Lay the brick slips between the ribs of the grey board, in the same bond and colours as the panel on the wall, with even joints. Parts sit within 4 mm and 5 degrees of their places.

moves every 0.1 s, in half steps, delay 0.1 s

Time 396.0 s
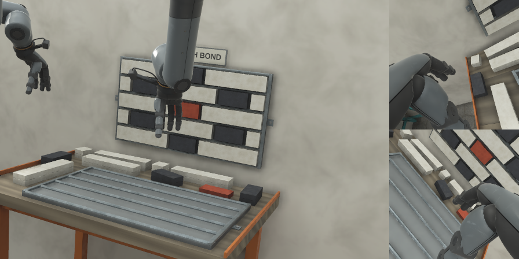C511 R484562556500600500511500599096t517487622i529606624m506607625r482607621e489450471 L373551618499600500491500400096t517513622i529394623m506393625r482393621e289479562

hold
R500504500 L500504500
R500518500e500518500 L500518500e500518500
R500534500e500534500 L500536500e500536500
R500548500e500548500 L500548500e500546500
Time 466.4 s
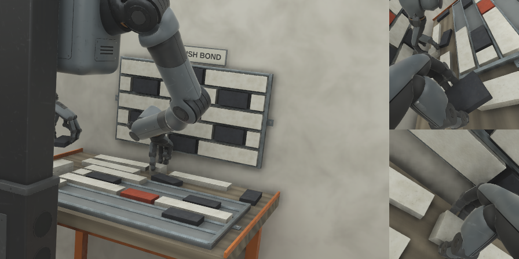C511 R476617655500600500541500591049t517512624i526577625m506577625r487542558e501541554 L389596644502600501400502507049t517486623i526421625m506421625r486458557e317481618

R496472482t501520498i499491499r500501499e522494487 L537482433501462498500
R509462463498500499500 L535488432501462498500
R529458443t501520497m500489497 L536492430501460496500
R549462422497500501500 L536496430501458496500
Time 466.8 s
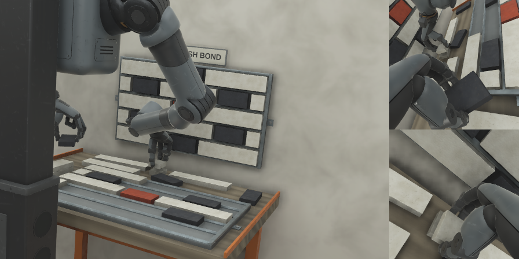C511 R476611651500600499541501591049t517512624i526577625m506577625r486543556e506540550 L398592629503600502402504478048t517486623i526421625m506421625r486457556e307488607

R564470406 L538500429503458497500e491570461
R572478401497500501500e566464405 L540506429503458497500e500578464
R575486399495500502500e562454405 L540510429501458496500
R575492399495498502500e553446406 L537514428501460496500
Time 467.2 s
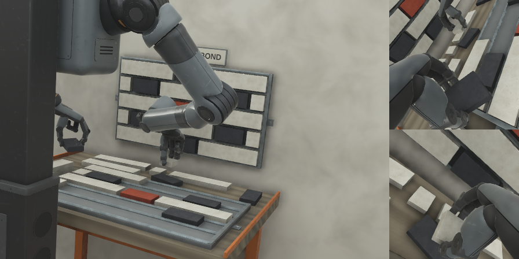C511 R489604632500600498541502591049t517512624i526577625m506577625r486543556e519535531 L406592614504600504414506449048t517486623i526421625m506421625r486457556e304503597

R573496399496498501500e546438408 L535520427501460498500
R573498399496500501500 L531524426501460498500
R573500399495500502500 L529528425503462499500
R573504399 L529532425503466499500
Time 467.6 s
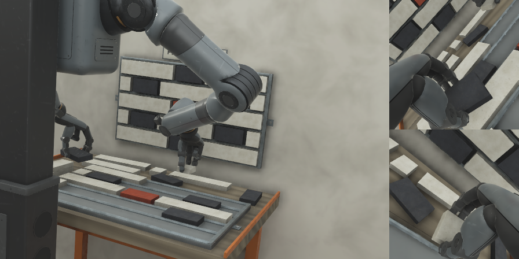C511 R505603610498600495541505591049t517512624i526577625m506577625r486543556e530522511 L414596599505600506434508425048t517486623i526421625m506421625r486457556e309524585

R573506399495498502500 L528536429501470498500
R573510399e513416445 L522538438501476498500e541550445
R572514401497500501500e506422453 L518536451501480498500e536536460
R571518404497500501500 L512530466498486499500e525524471
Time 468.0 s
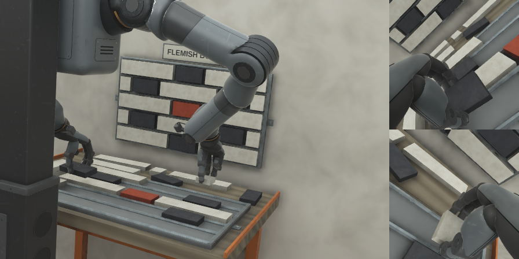C511 R521604588497600493540508591049t517512624i526577625m506577625r486543556e534505496 L419604584504600509454510412048t517486623i526421625m506421625r486457556e319539569

R568520412496500501500 L507524479498492499500
R557522431t501519498 L502514488
R540520453
R521512476 L500500500500500500500
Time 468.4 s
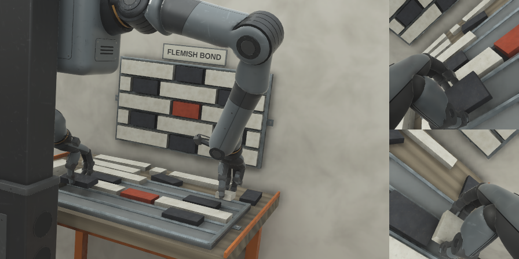C511 R535608569496600491540510591049t517512624i526577625m506577625r486543556e533495488 L421609578504600509460510409048t517486623i526421625m506421625r486457556e323543565

R507504492
L499498502
hold
Rt501520497
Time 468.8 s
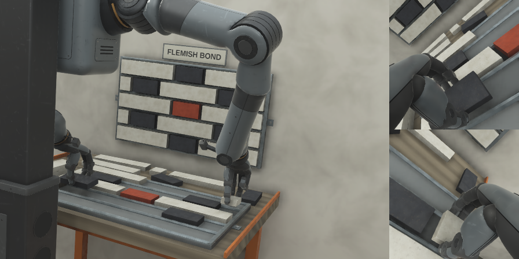C511 R538610566496600491540510591049t517512624i526577625m506577625r486543556e532495487 L421610578504600509461510409048t517486623i526421625m506421625r486457556e323543565

hold
hold
R497498501
hold
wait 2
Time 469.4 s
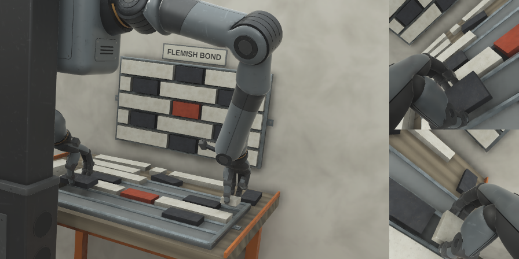C511 R538610566496599491540510591049t516512624i526577625m506577625r486543556e532495487 L421610578504600509460510409048t517486623i526421625m506421625r486457556e323543565

R499512502499502502500 L502510501
R498522506499504502500 L502522501
R498522506500504500500 L501522503
R499520502 L499518502
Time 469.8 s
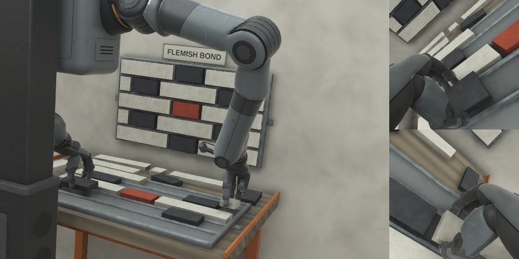C511 R538613567495599490541511590049t516512624i526577625m506577625r486543556e532497487 L422613578504600509460510409048t517486623i526421625m506421625r486457556e324544565

R500512500 L498512499
R498506499 L500506500
R500502500
hold
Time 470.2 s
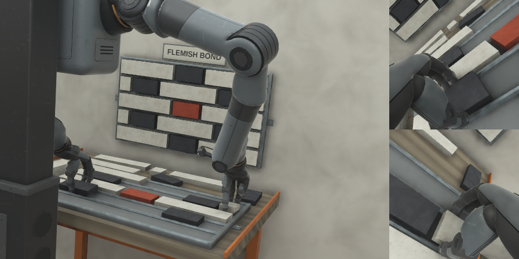C511 R538616567496599490542510590049t516512624i526577625m506577625r486543556e531501487 L422615579504600509460510409048t517486623i526421625m506421625r486457556e324544565

hold
hold
R500500500t501510499i500496499m500495499 L498502499t501488499i500505500m500506499
Rt500499500i500499500m500499500 Lt500501500i500501500m500501500
R498496499i500501500m500501500 L501494498i500499500m500499500
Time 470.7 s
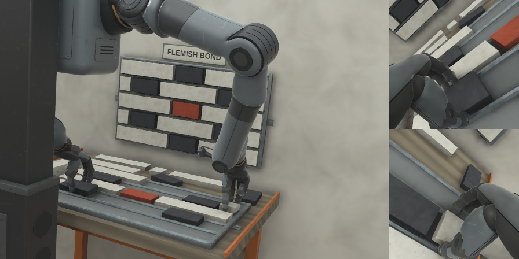C511 R538616567496599490542510590049t516511624i526577625m506577625r486543556e531501487 L422615579504600509460510409049t517487623i526421625m506421625r486457556e325544565

R498488499t500499500i500502500m500502500 L500486500t500501500i500498500m500498500
R499476502t500499500i500503500m500503500 L501474503t500501500i500497500m500497500
R497464509t500498500i500503500m500503500 L500464511t500503500i500496500m500496500r500501502
R488460534t500497500i501506500m500506500r500499504 L505460540499500502500t500502500r500502506e494494523
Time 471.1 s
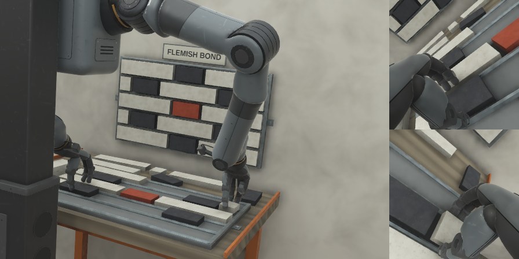C511 R538613567496599490542510590053t516509623i526579625m506579625r486543556e531499487 L422612579504600509460510409053t516489624i527419625m506419625r486457556e324544564

R478464562501500498500t500499500m500504500r500499505 L508464573r500503507e498494540
R471474587503498499500t501501500r500499505 L513472598497500501500r500502506e503496550
R466484600504498499500i500501500r500499505 L515482612495500502500r500500505e508496554
R463490603505498498500r500499505 L516490616495500502500e514496556
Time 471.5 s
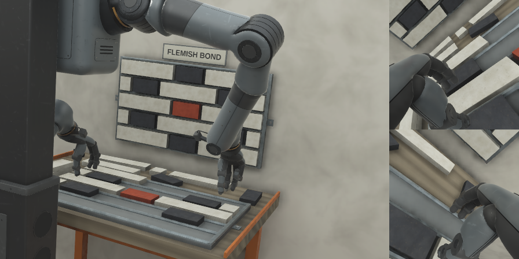C511 R533606579496600492541509591060t516507624i527584625m506584625r487542561e534497493 L423605593504600508460509409058t516491624i527417625m506417625r487460563e323543572

R463496603505496498500t500501500r500499504 L516494614496500501500e518496557
R463502603505496498500r500499503 L516500614496500501500r500500501e521496559
R463506603505498498500 L516504616497500503500e526494558
R463512603505498498500r500500501 L516508616497498503500e530492558
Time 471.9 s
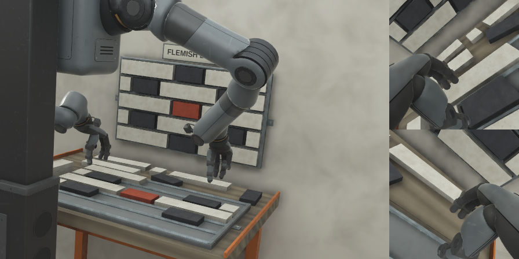C511 R525605602498600495539505592059t517509624i527585625m506584625r487540566e535511505 L427604618502600504460504408058t516491624i527417625m506416625r487459566e327542584

R463514603505498498500 L514512614496498501500e532492554
R465518596505498498500 L514516607496500501500e534492548
R469520585 L513518598e536492543
R477516564 L510516574500500500500e529494532
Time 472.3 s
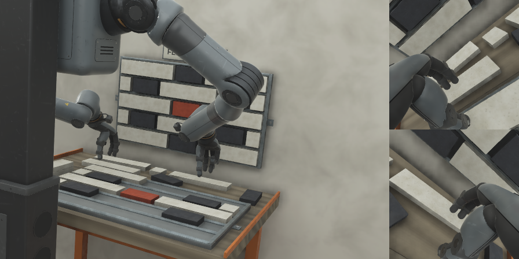C511 R517608624499600498538502592059t517509624i527585625m506584625r487540567e530524522 L430607643500600500461500408058t516491624i527417625m506416625r487460566e334540596

R484514543503500499500 L506514547
R493508519 L503508522
hold
R501498498
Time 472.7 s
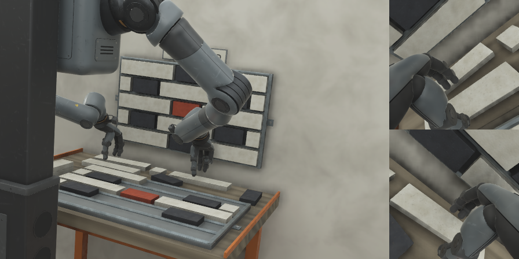C511 R513612635500600499538501593059t517509624i527585625m506584625r487540567e525529531 L432610655500600500460500408058t516491624i527417625m506416625r487460566e339539601

hold
hold
hold
R502520507
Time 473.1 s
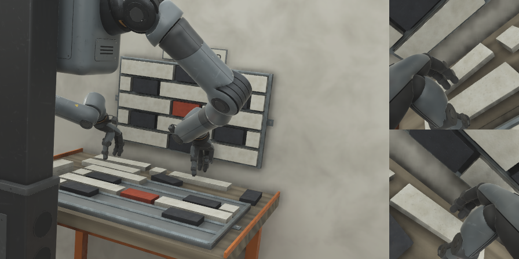C511 R514611635500600499538501593059t517509624i527585625m506584625r487540567e525529531 L432610654500600500461500408058t516491624i527417625m506416625r487460566e339539601

R505536515
R507528517
R508514520 L499504502
R507510517 L499522502
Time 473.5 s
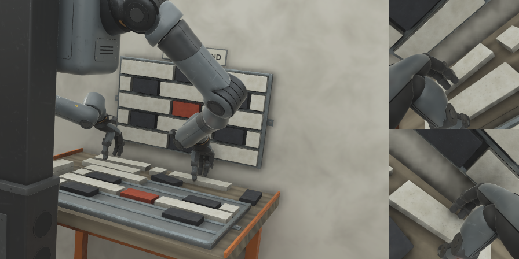C511 R515617637500600499538501593059t517509624i527585625m506584625r487540567e523532534 L432610654500600500461500408058t516491624i527417625m506416625r487460566e339539601

R505514510 L500542500
R502514505 L501546498
R501510503 L500536500
R500506500 L500522500
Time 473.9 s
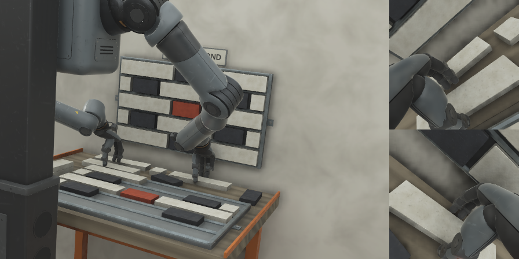C511 R516619640500600499538501593059t517509624i527585625m506584625r487540567e521533537 L431617655500600500461500408058t516491624i527417625m506416625r487460566e342541600

R500504500 L498510499
R500502500
hold
hold
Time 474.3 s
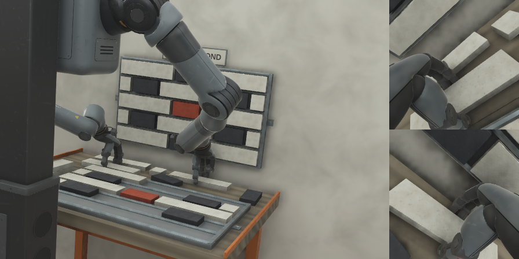C511 R516620640500600499538501593059t517509624i527585625m506584625r487540567e520533537 L431620655500600500461500408058t516491624i527416625m506416625r487460566e343542599

R500502500t500503500i500498500m500497500 L500502500t500497500i500503500m500503500
Rt500505500i500495500m500495500 Lt500495500i500505500m500505500
Rt500505500m500495500 L500502500i500501500m500501500
Rt500505500i500495500m500494500 Lt500495500i500499500m500499500
Rt500499500i500500499m500499499 Lt501500500i500501500m500501500
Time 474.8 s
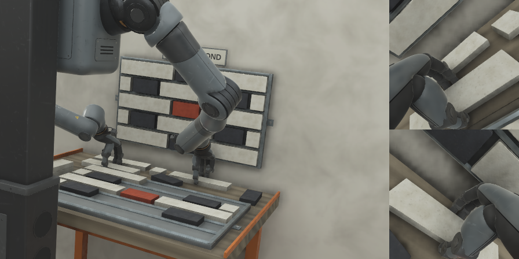C511 R516621640500600499538501593052t517512624i527581625m506580625r487540567e520534537 L431621655500600500461500408053t516487624i527418625m506418625r487460566e343542599

Rt501512499i500494499m500494498r500500499 Lt501488499i499507500m500507499r500500499
Rt502525496i499488499m500488497r500500497 Lt502476495i499514498m500514497r500500497
Rt503535492i499483498m500483496 Lt503466491i499518497m500517495
Rr500500497 Lm500516496r500500497
R499498497i499483497m500482495r500500497 L501494498i499518498m500517496r500500497
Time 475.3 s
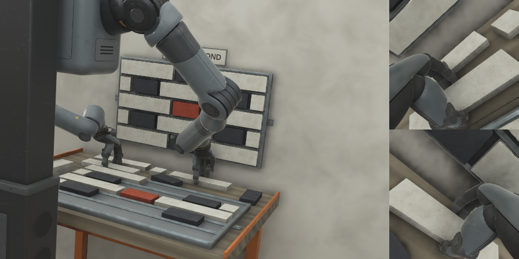C511 R516621640500600499538501593048t517515624i526579625m506579625r487540564e520534537 L431621655500600500461500408048t517484623i527420625m506420624r487460564e343542599

R496494488t502531493i499484498m500483496r500500497 L503480492t503469492i499517497
R490488480t502528494i499485498m500485496r500500497 L507462481500500500500t502472494i499515498m500515497r500500497
R492470482t502525495i499487498m500487497r500500497 L516450449t502476495i499514498m500514497r500500497e485498495
R496450488500500500500t502522496i499489498m500488497e528472487 L526448416502500501500t502479496i499512499m500512498e489506483
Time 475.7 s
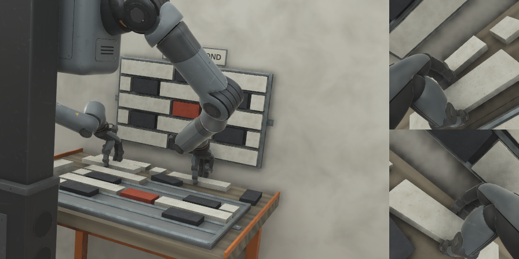C511 R514620637500600499538501593048t516514624i526579625m506579625r487540561e521534535 L433616652500600500461500408048t516484624i527420625m506420625r487460560e342542599

R502432484499500502500t502519497i499491499m500490498r500501497 L534458393503500499500t502482497i499510499m500511498r500499497e498516470
R506424472497500503500t502517497 L538468384503500499500t502484497i499509499m500509498e508524460
R510428455495500502500i499492499m500491498 L539476380504500499500t502484498e516526457
R512438438t502516498r500501499 L540480378505500498500r500499499e523528455
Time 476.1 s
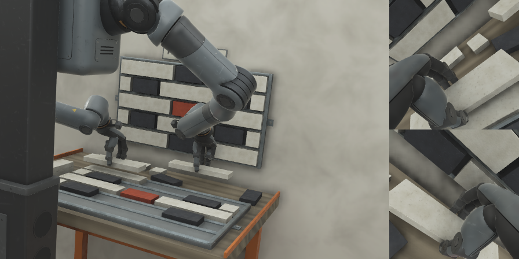C511 R515606633499600498538502592049t517514624i526579625m506579625r487541557e528526530 L440608629501600502461502408049t516485623i527420625m506420625r487459557e341545593

R514458424496500501500t501519497i499490499m500489498 L538486378t502480497i499510499m500511498e526528452
R516476414495502502500t501522496i499489498m500488497r500501499 L537488379503500499500t502477496i499511499e532526452
R517492412495502502500 L539492380504502499500t502476495m500511497r500499500e537524450
R517506412495500502500 L539496380504502499500e540522448
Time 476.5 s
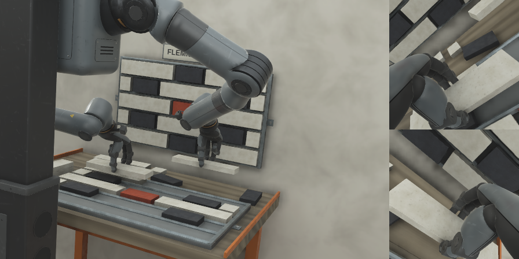C511 R519598616498600495539505592048t517514624i526579625m506579625r486542557e534515517 L449605603502600505461505408049t516485624i527420625m506420625r486458556e347551582

R515520416495500502500t502522496i499490499 L539500380503500499500e545520446
R516530421495500502500 L539502380503500497500t502478496e548516445
R512536430 L535508385e548512445
R510534444497502501500 L532512394501500498500e546506449
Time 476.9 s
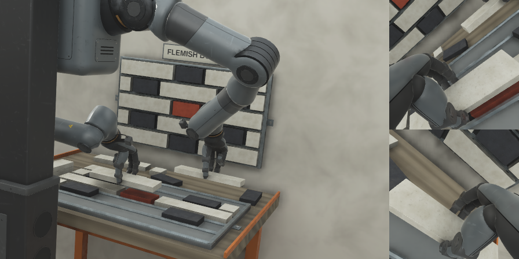C511 R522604598496600492539509592048t516514624i526579625m506579625r486542556e535508505 L457606577503600508461509408049t516485624i527420625m506420625r486457557e356555570

R505530462 L525514418
R504522476 L517514447
R502510490498500499500 L507508475
L501502492500502500500
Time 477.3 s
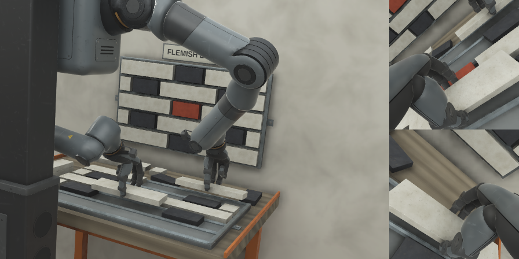C511 R524610590496599491539510591048t516514624i526579625m506579625r486542556e534508500 L463609561504600509461509408049t516485624i527420625m506420625r486457557e365556561

hold
Lt501479496
R498498499 L498498499
R498508499t503521497 L496508499499500497500
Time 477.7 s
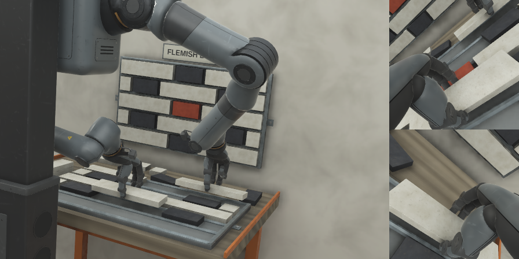C511 R524610590496599490540511591048t516514624i526579625m506579625r486542556e534508500 L463610561504600509460510409049t516485624i527420625m506420625r486457557e365556561

R497520501 L496520499
R497522503501502498500 L496522501499502497500
R497516503 L498516499
R500508500 L498510499
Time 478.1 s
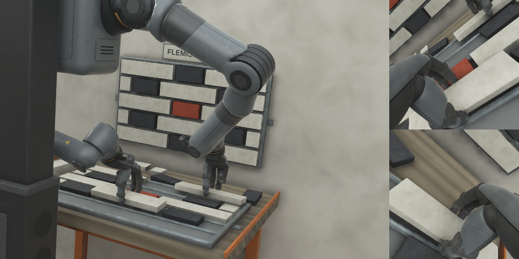C511 R523614591496599490540510591048t517514624i526579625m506579625r486542556e532512501 L462614561506600508460509409049t516485624i527420625m506420625r486457557e364556561

R501504498 L501504498
L500500500
hold
hold
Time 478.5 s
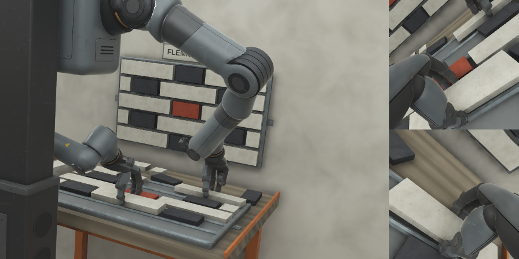C511 R524616590496599491540510591048t517514624i526579625m506579625r486542556e532514501 L462615561506600508460509409049t516485624i527420625m506420625r486457557e365556561

Rt501521496m500489497 L498496499
hold
hold
hold
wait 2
